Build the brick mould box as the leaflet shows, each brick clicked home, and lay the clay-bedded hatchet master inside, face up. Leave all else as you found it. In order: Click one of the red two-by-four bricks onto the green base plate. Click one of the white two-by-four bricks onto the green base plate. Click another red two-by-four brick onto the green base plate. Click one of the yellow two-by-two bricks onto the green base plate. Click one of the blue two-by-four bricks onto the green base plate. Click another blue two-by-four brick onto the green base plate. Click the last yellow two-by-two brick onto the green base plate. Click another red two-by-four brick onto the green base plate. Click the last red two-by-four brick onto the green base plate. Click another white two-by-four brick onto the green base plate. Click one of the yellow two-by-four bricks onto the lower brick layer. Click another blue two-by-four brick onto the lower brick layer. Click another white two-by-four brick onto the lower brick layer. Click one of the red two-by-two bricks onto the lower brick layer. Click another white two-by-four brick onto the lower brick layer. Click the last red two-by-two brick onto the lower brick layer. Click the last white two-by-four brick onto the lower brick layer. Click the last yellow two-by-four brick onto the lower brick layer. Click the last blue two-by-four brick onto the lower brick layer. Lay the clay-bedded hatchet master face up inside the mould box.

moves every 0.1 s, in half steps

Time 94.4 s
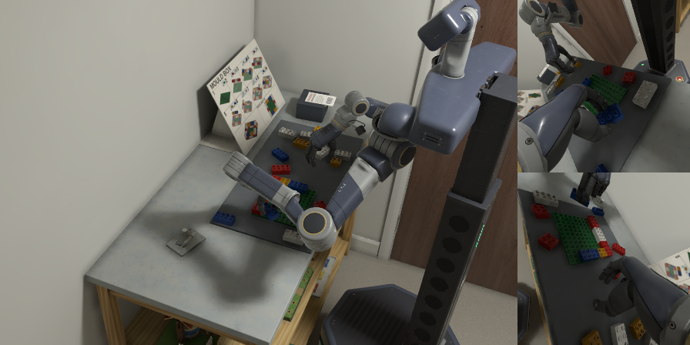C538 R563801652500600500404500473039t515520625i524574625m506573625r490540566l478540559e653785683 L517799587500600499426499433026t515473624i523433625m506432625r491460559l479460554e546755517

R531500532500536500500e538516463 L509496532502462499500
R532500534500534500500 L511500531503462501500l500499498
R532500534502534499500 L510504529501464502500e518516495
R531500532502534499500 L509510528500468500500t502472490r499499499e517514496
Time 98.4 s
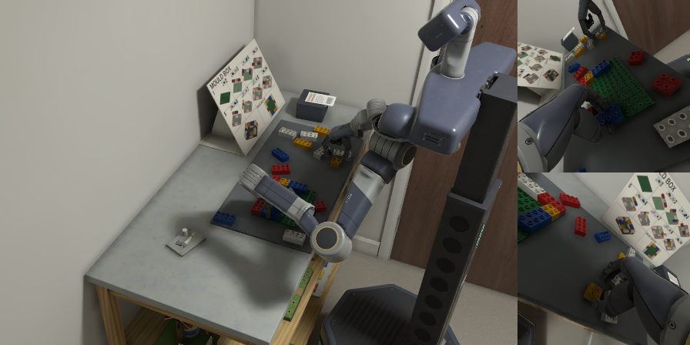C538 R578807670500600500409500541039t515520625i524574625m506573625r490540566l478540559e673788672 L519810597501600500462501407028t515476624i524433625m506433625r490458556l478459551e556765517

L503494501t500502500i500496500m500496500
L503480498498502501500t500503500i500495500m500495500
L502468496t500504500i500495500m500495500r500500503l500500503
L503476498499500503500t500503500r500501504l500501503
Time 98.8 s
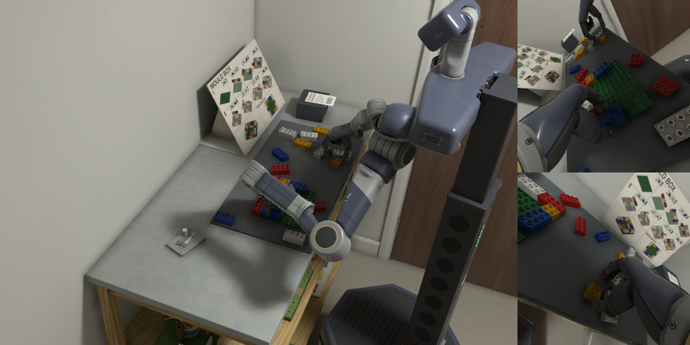C538 R578807670500600500409500541039t515520625i524574625m506573625r490540566l478540559e673788672 L519806596501600500461500408037t515480624i523428625m506427625r490459557l478459552e555763516

Lt500501500m500499500r500501507l500502506
L502498499
Lt501495500i500504500m500504500r500500505l501501505
Li500505500m500505500r500500503
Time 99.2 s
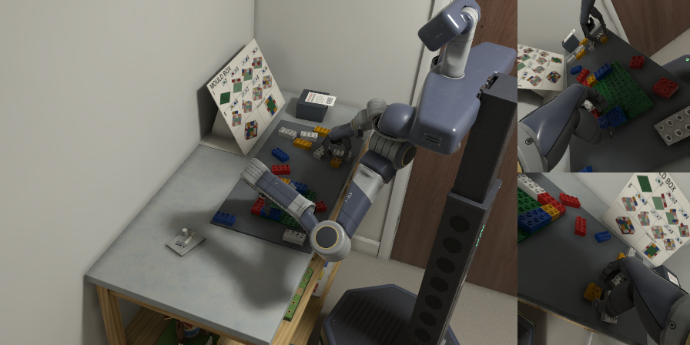C538 R578807670500600500409500541039t515520625i524574625m506573625r490540566l478540559e673788672 L519805596500600500462500408037t515480624i524427625m506427625r490460564l478461558e555763516

Lt500495500i500505500m500505500
Lt500496500i500505500m500505500
Lt500496500i500505500m500505500
Lt500496500i500505500m500505500
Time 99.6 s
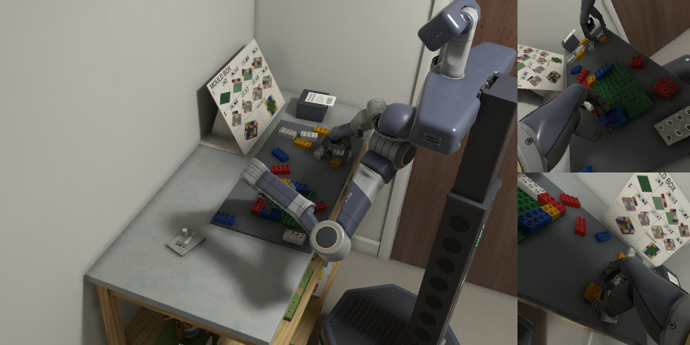C538 R578807670500600500409500541039t515520625i524574625m506573625r490540566l478540559e673788672 L519805596500600500462500408025t515474624i524434625m506434625r490460566l479461560e555763516

Lt500496500i500505500m500505500
Lt500496500i500505500m500505500
Lt500496500i500505500m500505500
Lt500496500i500506500m500505500
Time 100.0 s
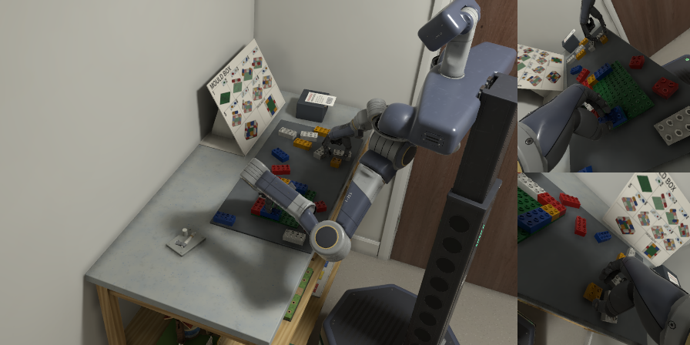C538 R578807670500600500409500541039t515520625i524574625m506573625r490540566l478540559e673788672 L519805596500600500462500408013t515469624i524440626m506440625r490460566l479461560e555763516

Lt500496500i500506500m500505500
Lt500496500i500501500m500505500
Lt500496500i500500499m500506500
Lt500496500
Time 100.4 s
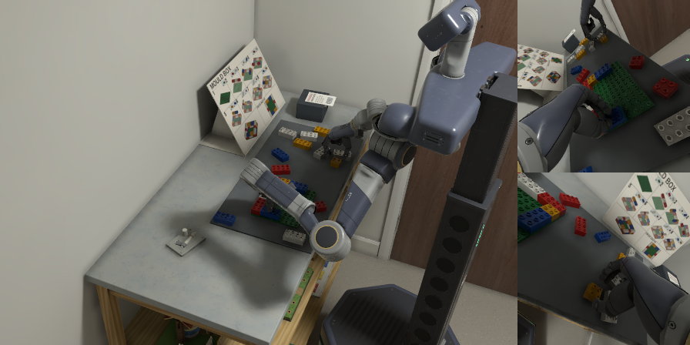C538 R578807670500600500409500541039t515520625i524574625m506573625r490540566l478540559e673788672 L519805596500600500462500408004t515464624i524443626m506447626r490460566l479461560e555763516

Lt500495500
Lt500495500
Lt499495500
L503504501t500496499i499502500m500502499l500500499
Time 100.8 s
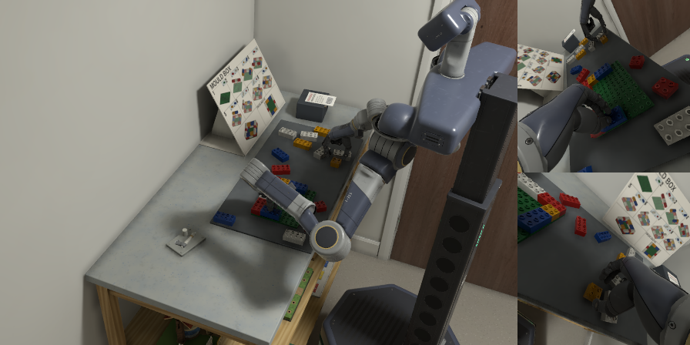C538 R578807670500600500409500541039t515520625i524574625m506573625r490540566l478540559e673788672 L519805596500600500462500408000t515459625i524443625m506449626r490460566l479461560e555763516

L503510501t501488495i499507498m499507496r500500498l500500498
L502520499t503478490i498512496m499511494r500500497l501500497
L502528499t504473486i497514494m499513492r500500497
L498532494r500500497l501499497
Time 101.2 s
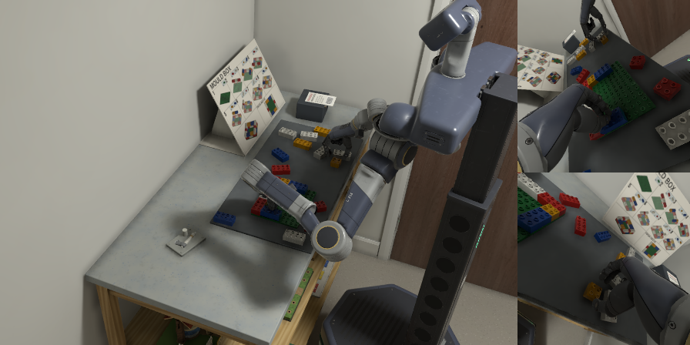C538 R579807670500600500409500541039t515520625i524574625m506573625r490540566l478540559e673787672 L520806597500600501462501408000t516455623i523448624m506452624r490460563l479461557e556764516

L497534492i498510496r500500497
L496534491r500500497l500500498
Lr500500497l500500498
Ll500500498
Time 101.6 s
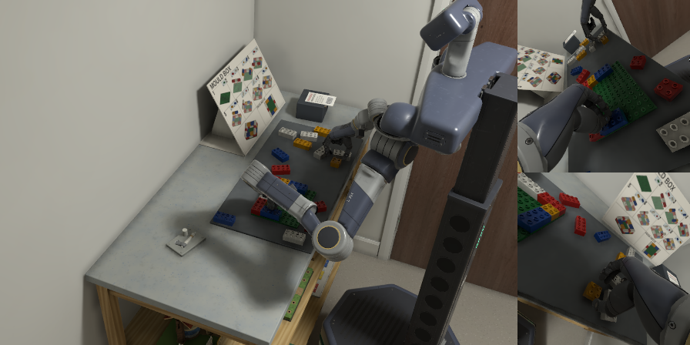C538 R579807670500600500409500541039t515520625i524574625m506573625r490540566l478540559e673787672 L520807598500600502462501408000t515454622i523450623m505453623r490460560l479461554e556765517

Lr500499497l500499498
Lt502484493i498505499m500506497l500499498
L497536488t501493497i500500501m500502499r500499497l500499498
L497540488t500502500i501495503m501498502l500499498
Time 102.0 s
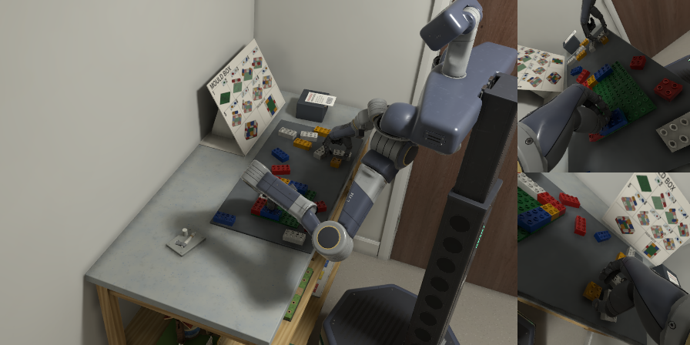C538 R579807670500600500409500541039t515520625i524574625m506573625r490540566l478540559e673788672 L520807598500600502462501408000t515455623i523450623m504454623r490459557l479459552e556765517

L495542489t500502500m501497502r499499499l500499499
L496542491i502493503r499499501l500500501
Lm500496502r500500503l501501503
L495542489r500500503
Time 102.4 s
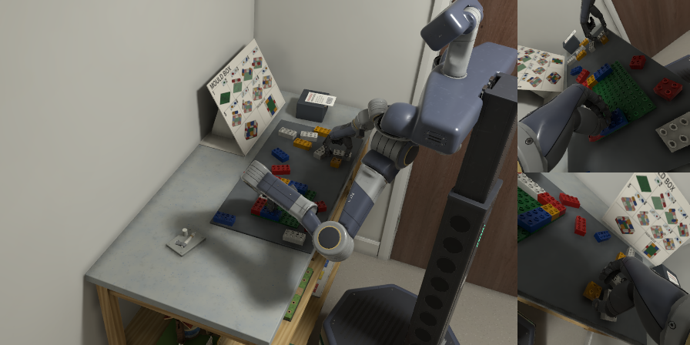C538 R579807670500600500409500541039t515520625i524574625m506573625r490540566l478540559e673787672 L520807598500600502462501408000t515459624i523451622m505454623r490458557l478459552e556765517

Lt500498499r500500503l501500502
hold
L495538489t500499499i502492504l500500501
R494504492 L498516494
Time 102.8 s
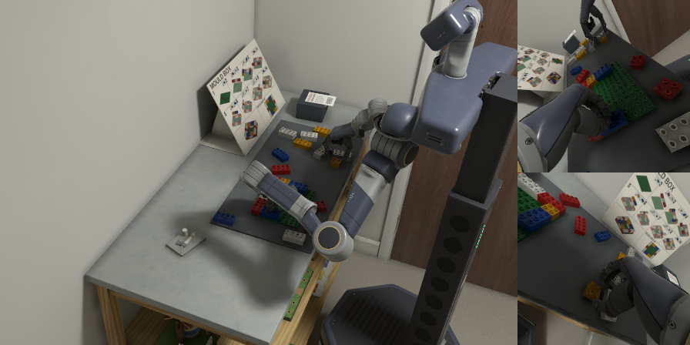C538 R579807670500600500409500541039t515520625i524574625m506573625r490540566l478540559e673788672 L520807598499600501462501407000t515460623i523451622m505454623r490458560l479459554e556765517

R494508487500502500500 L500492500t500499499m499495503e491488497
R496506491 L503470501497496499500t499509501i503484504m500486504r500501501l500500501
R501506497 L498452494500492500500t499527503i502479503m499470504r500502503l500500502
R504514499 L486442471500486500500t499536501i501473501m501463500r500501505l500500503
